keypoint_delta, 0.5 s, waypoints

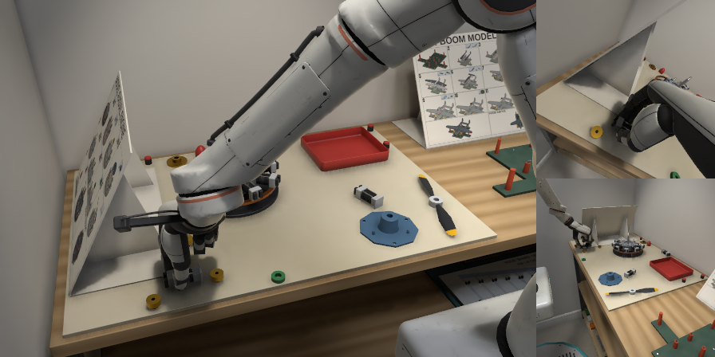R -172 595 658, -9 100 -3, -31 0 95, 20, tips 22 47 176, 34 88 178, 9 88 177, -14 57 91, -30 56 82. Base. Camera 628, -1 52 86, 100 2 0

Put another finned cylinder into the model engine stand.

R500490500495500514505500486t503529489i497483495m499487494r500501492l500502493 B500500500
